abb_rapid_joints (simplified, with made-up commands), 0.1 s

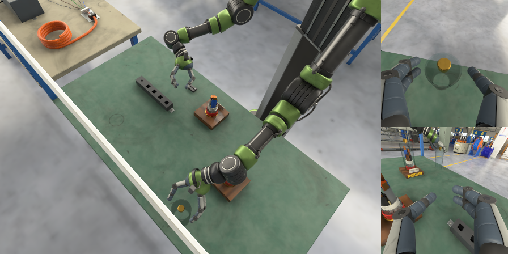R joints 10 13 63 63 -107 -23, 557 -76 179, 44 86 -27, 89 -39 23, 31, tips 0 -25 145, 12 23 147, -12 24 147. L joints 22 25 55 58 -43 45, 752 440 167, 68 37 -64, 48 -88 0, 92, tips 0 55 145, 12 -54 147, -12 -54 146. Torso joints 842. Base. Camera 813 612 1039, -21 -46 -86, -93 38 3
T_ROB_R: MoveAbsJ [9.6,13.1,62.9,62.7,-106.5,-23.1], v10, fine, tool0;
T_ROB_R: g_MoveTo 31.2;
T_ROB_R: Set_thumb [0.0,-24.7,145.2];
T_ROB_R: Set_index [11.5,23.4,146.5];
T_ROB_R: Set_middle [-11.5,23.8,147.0];
T_ROB_L: MoveAbsJ [22.3,25.1,54.5,58.0,-42.7,45.4], v10, fine, tool0;
T_ROB_L: g_MoveTo 91.9;
T_ROB_L: Set_thumb [0.0,54.9,145.4];
T_ROB_L: Set_index [11.5,-54.0,146.7];
T_ROB_L: Set_middle [-11.5,-54.2,146.5];
Set_torso [841.7];
Set_base [0.0,0.0,0.0];

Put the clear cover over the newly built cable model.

T_ROB_R: g_MoveTo 31.3;
T_ROB_R: Set_thumb [0.0,-24.7,145.1];
T_ROB_R: Set_index [11.5,22.7,146.6];
T_ROB_R: Set_middle [-11.5,23.8,147.1];
T_ROB_L: MoveAbsJ [22.3,26.2,50.0,61.2,-41.0,41.1], v200, fine, tool0;
T_ROB_L: g_MoveTo 92.6;
T_ROB_L: Set_thumb [0.0,55.2,145.4];
T_ROB_L: Set_index [11.5,-54.7,146.8];
T_ROB_L: Set_middle [-11.5,-54.6,146.4];
Set_base [0.1,0.2,0.0];
